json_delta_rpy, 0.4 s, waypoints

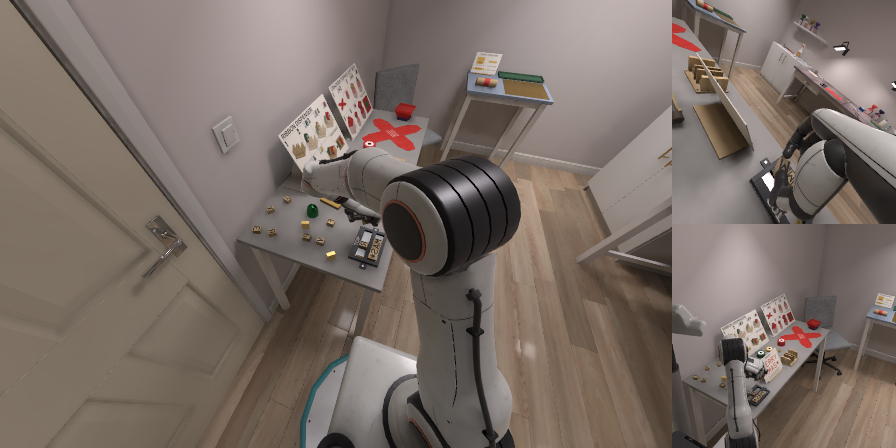R 559 253 99, 14 -6 -99, 44 -89 12, 12, tips 24 42 155, 25 87 157, 9 64 89, -14 61 80, -31 59 72. Base. Camera 14 183 721, 60 21 -77, 33 -95 0

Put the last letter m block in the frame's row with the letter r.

{"arm": {"position": {"x": -0.9, "y": -11.2, "z": -26.8}, "rotation": {"roll": -0.9, "pitch": -0.8, "yaw": -20.0}, "grip": 0.00, "thumb": {"thumb_x": 1.4, "thumb_y": 7.4, "thumb_z": -2.9}, "index": {"index_x": 1.3, "index_y": -7.3, "index_z": -3.1}, "middle": {"middle_x": 0.0, "middle_y": -0.2, "middle_z": 0.8}, "ring": {"ring_x": -0.4, "ring_y": -0.5, "ring_z": 0.2}, "little": {"little_x": 0.5, "little_y": 0.0, "little_z": -0.2}}, "base": {"forward": -0.1, "left": 0.1, "turn_left": 0.0}}
